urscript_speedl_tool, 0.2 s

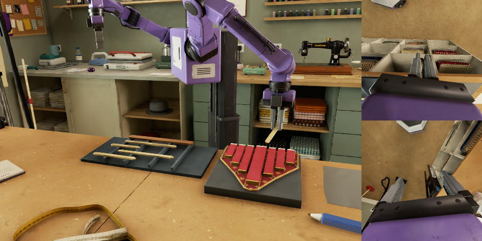R -362 94 1404, 0 100 0, 23 0 -97, 94. L 314 349 977, 0 100 0, 88 0 -48, 11. Camera 408, -1 31 95, 100 3 0

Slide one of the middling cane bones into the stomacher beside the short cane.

speedl(in_tool([0.000, 0.000, 0.000, 0.00, 0.00, 0.00]), a=5) # right
rq_move(0) # right
speedl(in_tool([0.042, 0.056, 0.064, 0.01, -0.01, -0.40]), a=5) # left
rq_move(255) # left
